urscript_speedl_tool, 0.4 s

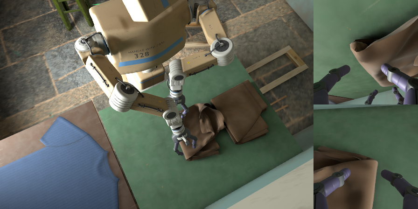R 170 1095 136, 37 77 -51, -88 11 -47, 55, tips 0 -36 146, 0 36 146. L 115 1096 314, 6 85 -52, 100 -9 -4, 56, tips 0 36 146, 0 -36 147. Base. Camera 1159, 1 94 33, 100 -1 0

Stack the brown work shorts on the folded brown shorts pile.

speedl(in_tool([-0.021, 0.002, 0.023, 0.01, 0.01, -0.03]), a=5) # right
rq_move(143) # right
set_thumb([0.000, 0.000, 0.000]) # right
set_index([0.000, 0.000, 0.000]) # right
speedl(in_tool([0.015, 0.000, 0.027, -0.01, -0.01, 0.00]), a=5) # left
rq_move(141) # left
set_thumb([0.000, 0.000, 0.000]) # left
set_index([0.000, 0.000, 0.000]) # left
set_base([0.000, 0.000, 0.000])
